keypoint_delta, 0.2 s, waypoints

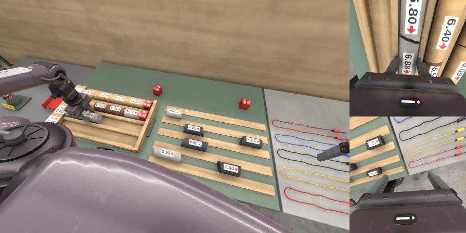R 486 396 88, 0 100 0, 90 0 -44, 110. L -459 605 397, -1 100 0, 24 0 97, 47. Base. Head 26 57. Camera 653, 0 84 54, 100 0 0

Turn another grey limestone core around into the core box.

R501500500499500500499500500 L498499500495500484503500517 B500500500
